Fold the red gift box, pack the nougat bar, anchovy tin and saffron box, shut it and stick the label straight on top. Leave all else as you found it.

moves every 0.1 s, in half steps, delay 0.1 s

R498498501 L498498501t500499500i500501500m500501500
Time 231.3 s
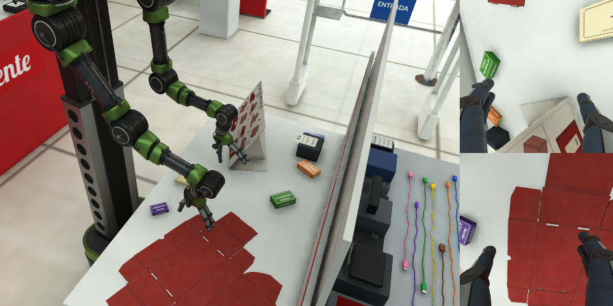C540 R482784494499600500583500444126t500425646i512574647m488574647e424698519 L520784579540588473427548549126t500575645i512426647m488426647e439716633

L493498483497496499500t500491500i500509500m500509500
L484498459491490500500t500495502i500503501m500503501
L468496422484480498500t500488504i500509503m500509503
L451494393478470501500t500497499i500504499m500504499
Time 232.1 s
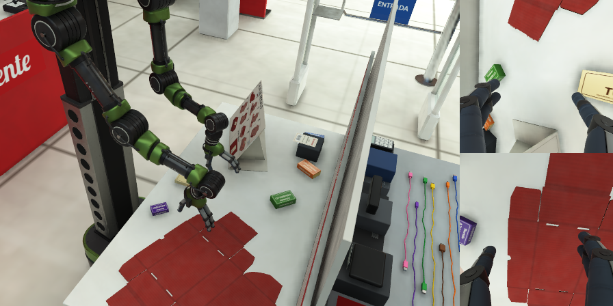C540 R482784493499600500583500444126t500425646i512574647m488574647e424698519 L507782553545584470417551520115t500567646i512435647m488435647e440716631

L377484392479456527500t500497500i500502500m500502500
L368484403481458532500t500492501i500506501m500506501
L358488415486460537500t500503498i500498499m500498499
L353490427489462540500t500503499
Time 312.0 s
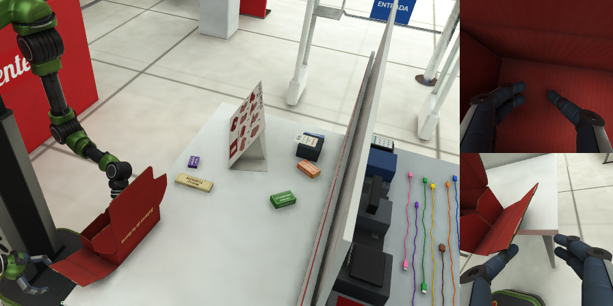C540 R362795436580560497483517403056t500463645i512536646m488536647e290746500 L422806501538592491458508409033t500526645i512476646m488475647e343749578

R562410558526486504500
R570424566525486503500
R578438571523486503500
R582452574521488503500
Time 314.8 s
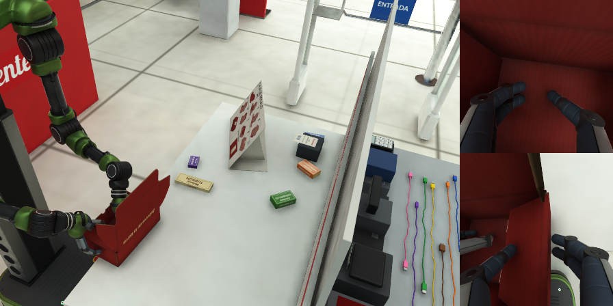C540 R398795468555583493464516408054t500459645i512531646m488531647e280747484 L422806501538592490458508410033t500526645i512476646m488476646e343748578

R512520491492504500500i500495500m500495500
R512522491492504500500i500495500m500495500
R512524489490506502500t500501500i500495500m500495500 Lm500498502
R512526489488508503500i500495500m500495500
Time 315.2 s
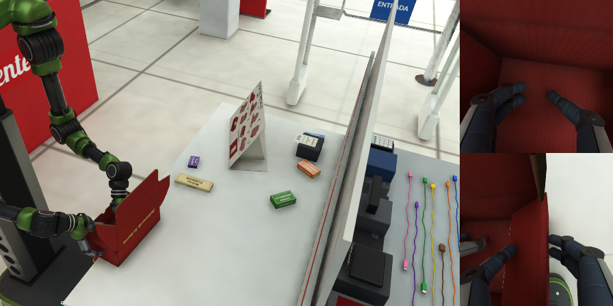C540 R399798467555583488462512408049t500459645i512526646m488525647e281747484 L422806501538592490458508410033t500526645i512476646m488476646e343748578

R512526489487510505500i500495500m500495500
R510528490487510505500i500501500m500495500
R510528490485510505500t500506500i500497499m500497499
R510526490487508505500t500516498i500491497m500491497
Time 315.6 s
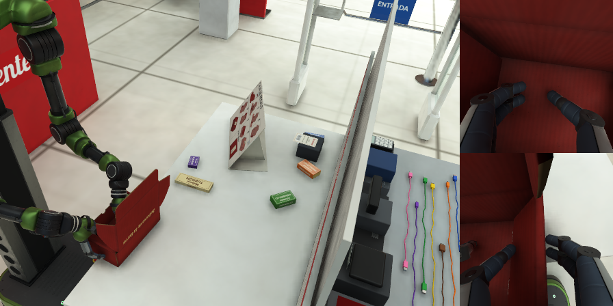C540 R400802465552583480458505410045t500459645i512523646m488521647e281747482 L422806501538592490458508410033t500526645i512476646m488475646e343749578

R508518488491506504500t500525494i500483494m500486494 Lm500498502
R503508487t500523494i500484495m500484494
R500500490t500520494i500482494m500481493
R500494492502498500500i500482495m500482494 Lm500498502
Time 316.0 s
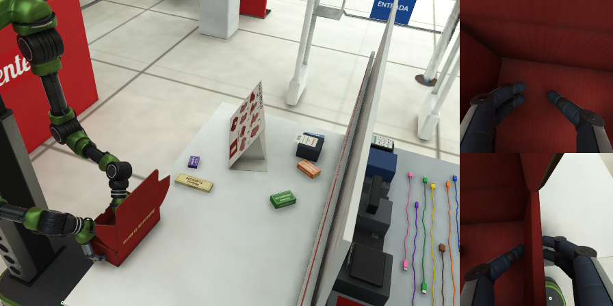C540 R401804463550583475455500411021t500475642i512514644m488513643e282747482 L422806501538592490458508409033t500526645i512476646m488475646e343749578

R501492494503498497500t500513497i500485496m500485496 Lt500509502
R501488494503496497500t500509499i500490498m500490498
R501486494505496497500t500510498
R501484494505496497500t500513496i500490496m500490496
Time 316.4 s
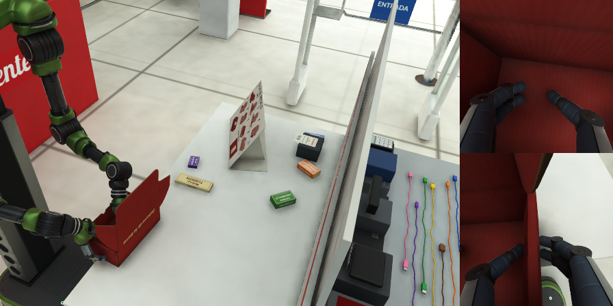C540 R400803463551583477457502410020t500473644i512511645m488510645e282747483 L422806501538592490458508409033t500526645i512476646m488475646e343749578

R501484496505496497500t500516495i500488495m500488495 Lm500497502
R500486498505494497500t500518494i500487494m500487494
R500488498507494496500
R498490498509494496500t500520493i500484493m500483493
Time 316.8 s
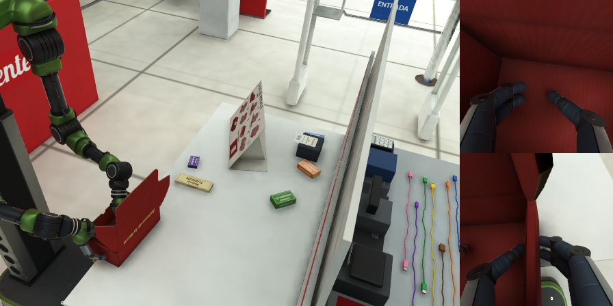C540 R400801462553583481459506409017t500476644i512510645m488509645e282747483 L422806501537592490458507409034t500527646i512476646m488475646e343749578

R500490498509494494500i500483493
R498488498509494494500
R498486500509492494500i500483492m500483492
R498486502t500518493i500482492m500482492
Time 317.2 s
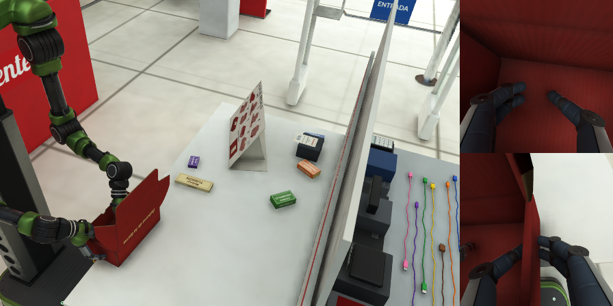C540 R400800462556582487462511408011t500480643i512508645m488507645e282747484 L422806501537592490458507409034t500526645i512476646m488475647e343749578

R500488502505494497500
hold
Rt500513495i500481491m500481491 Lt500509503m500498502
hold
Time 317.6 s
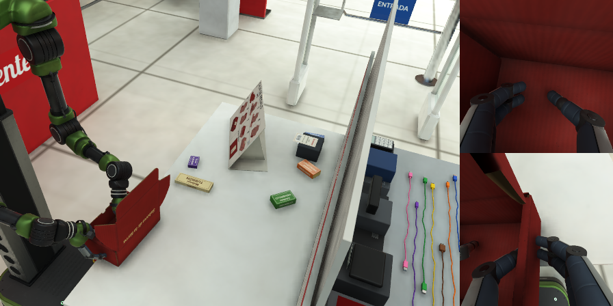C540 R400799462557581490464514408005t500484642i512506645m488506645e283747484 L422806501537592490458507409034t500526645i512476646m488474647e343749578

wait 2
R505494503 L499522506
R509494502502498500500 L501516506502498502500
R515494501502494500500 L503516505502496502500m500499501
R520494498502492500500 L507516503502492502500
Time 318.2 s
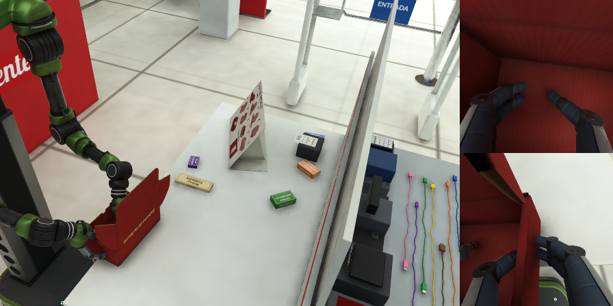C540 R400799461557581490465514408005t500483643i512505645m488505645e284747484 L422805501537592490459506409034t500526646i512476646m488475647e343749578

R524494497500490500500 L508516500504492501500
R525494494500490500500 L508516500504490501500
R527496494500490500500 L508516500504490499500
R525498494502490500500 L508518500502490500500
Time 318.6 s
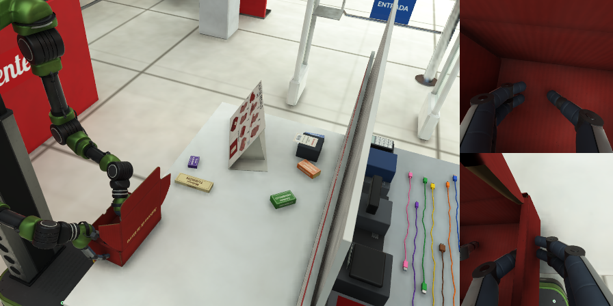C540 R404799460558581493469514406005t500483643i512505645m488505645e288748482 L424805501537592492463507407033t500525646i512476646m488474648e344748577

R518500496502492500500 L506524501t500510501
R508504500 L502530502t500511501m500500499
L499530504
hold
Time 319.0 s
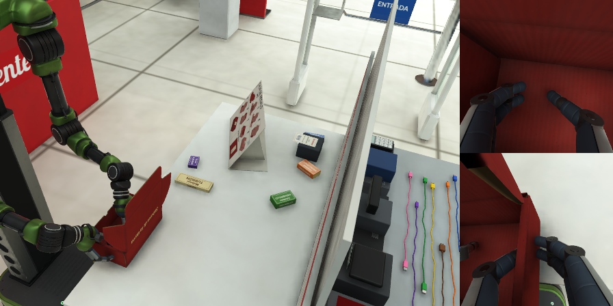C540 R407800459558581495472514405005t500483643i512505645m488505645e292748481 L425806500538592493466507406034t500525645i512476646m488474646e344748576

Lm500501501
Lt500502501i500501500m500501501
Lt500496499i500504499m500503500
Lt500493499i500506499m500506500
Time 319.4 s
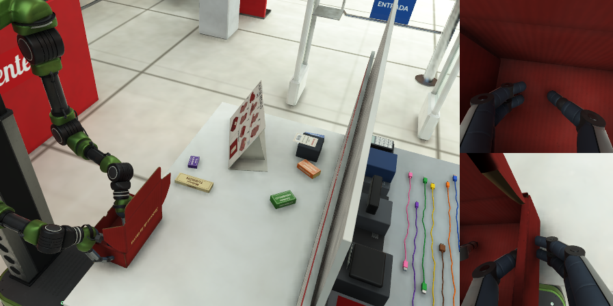C540 R407800459558581495473514405004t500483643i512505645m488505645e292748481 L425806500538592493466507406033t500525644i512476646m488473646e344748576

R501500506494504499500t500509497i500486492m500486493 Lt500493499
R504508507479512497500t500506498i500488493m500489494 Lm500507500
R504514509466520495500t500504500i500488494m500489495
R504518509457526493500t500503500i500489495 Lt500500501i500499500
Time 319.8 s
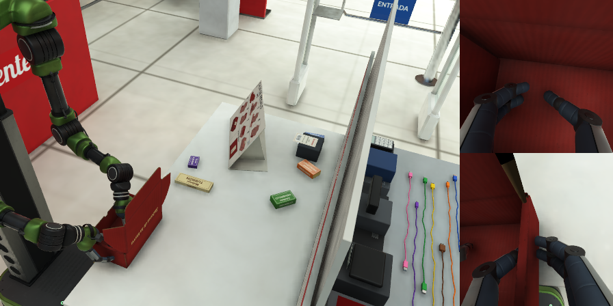C540 R407801459558580486468507406005t500483643i512505645m488504645e289748481 L425806500538592494466508406025t500519644i512481645m488473645e345748576

R502524510461524492500t500502500i500490495m500491496 Lt500502501i500497500m500505501
R502532508i500491496m500492497 Lt500503501m500504501
R502542508t500502499i500492496m500493497 Lt500504501i500497501m500503501
R501548506t500502500i500493497 Li500497501
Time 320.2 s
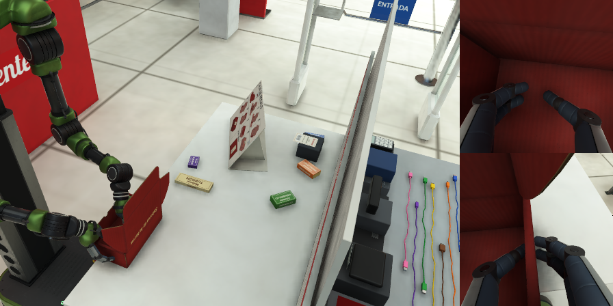C540 R408803459559573467458493409005t500482644i512504645m488504645e285748481 L425806500539592494466508406026t500519644i512479646m488473645e345748576

R499544506m500493497 Lt500505502
Rt500504499i500496499m500496499
R499526504t500504498 Lm500502502
R499504504500498500500 Lt500505501i500499500
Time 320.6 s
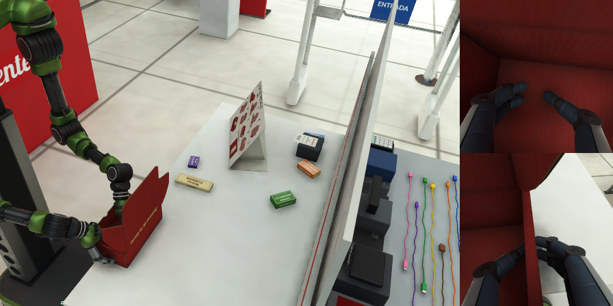C540 R408805459558575467458493409005t500482644i512505645m488505646e286748481 L425806501539592494466508406028t500520644i512477646m488474645e345748576

R501498504
R501504504 Lt500505501
R501516504
R499526504m500494497 Lt500505502
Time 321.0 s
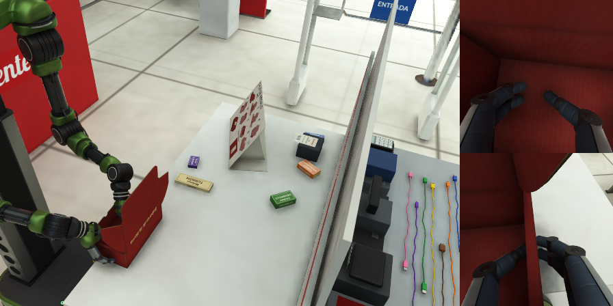C540 R408804459558574468459493409006t500483643i512506646m488506646e285748481 L425806501539592495466509406028t500520644i512476646m488474645e345748576

R499530504
hold
hold
R498528502
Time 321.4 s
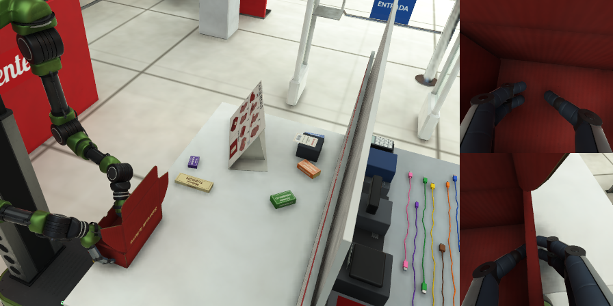C540 R408805459558575468459493409005t500483643i512506646m488506646e286748481 L425806501539592494466508406028t500520644i512476646m488474645e345748576

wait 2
R504516501499498496500t500508497i500490495m500490495 L502516500t500506501i500499500m500500501
R512506499501496496500t500515493i500484492m500484492 L509508496t500508501i500497500m500498501
R527504492t500516493m500483492 L528508488t500510501i500495500m500496501
R544504486t500516493i500483492m500482492 L549506479t500510502i500495500m500496502
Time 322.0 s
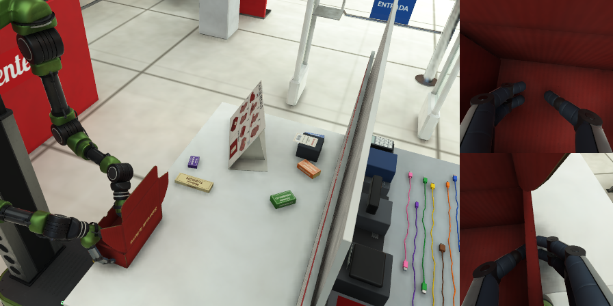C540 R408805459558575469459494409004t500484642i512506645m488505645e287748481 L426806501538592494466508406031t500522644i512474646m488474645e346748575

R555504479 L564506473t500510502m500496502
R558506477499500496500 L570508472500502500500t500510502m500496502
R556506477 L570508472t500510502
R556506477 L570508472t500509502m500496502
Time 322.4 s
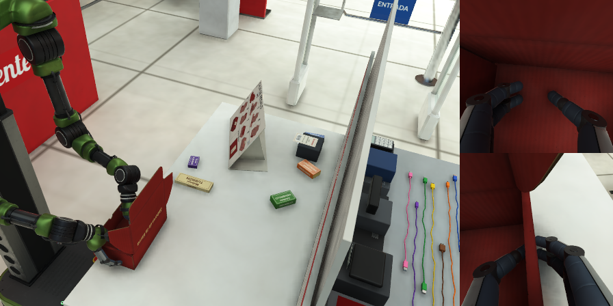C540 R416805456559575470460495408003t500484643i512504646m488505646e295749479 L435806496537593494466508406040t500528644i512470646m488471646e354747569

R556506477499502496500 L570508472500502500500t500509502
R554506477 L566506475m500497501
R541514482 L538496487500504500500
R523520491 L505480503t500507501
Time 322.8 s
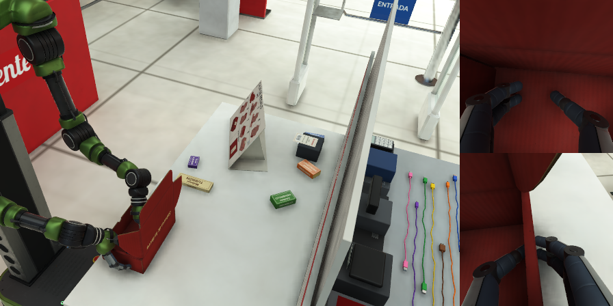C540 R425805452559575470459495409003t500484643i512504646m488505646e304748476 L445806492537593493465507407045t500532645i512470647m488470647e363744563

R507520496499498496500 L480448519497506497500m500499500
L468412530494506493500t500500501m500501499
R498520500499500496500 L468384538489504488500t500495499m500502499
L471372544484506485500t500494499
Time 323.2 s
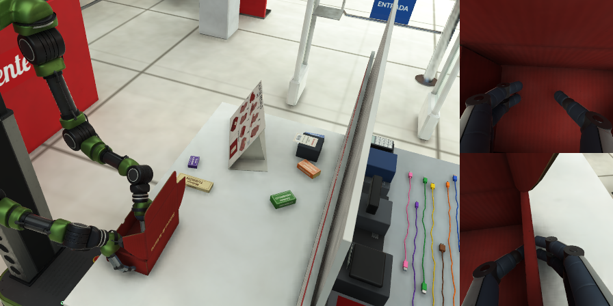C540 R427805452559575471460496408003t500484643i512504645m488504646e306748476 L443797495539592490462506408050t500537647i512470646m488469647e357746568

L485384559477514479500
L496404573471524470500
L508428590464534461500
L516444599459540456500
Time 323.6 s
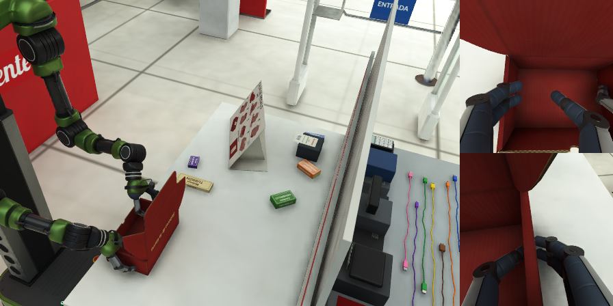C540 R427805452559575471460496409003t500484643i512504645m488504646e306748476 L441780504548584476455500411045t500532645i512470647m488470646e347748576

L527456602456542451500
L539466600454544449500
L562480595457544448500
L586496589461542447500
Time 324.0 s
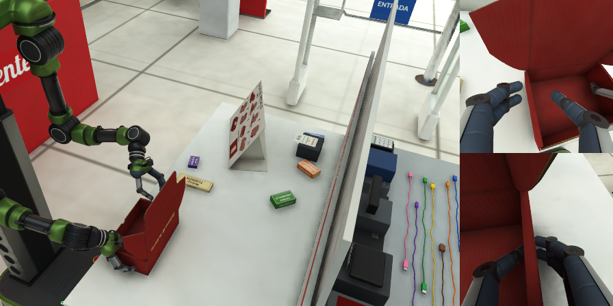C540 R427805452559575471460496409003t500484643i512504645m488504646e306748476 L445772519557561445434494425045t500532645i512470646m488470646e342749579

L608506586465540446500
L613512581470538449500
L585508559479528462500
L549504534
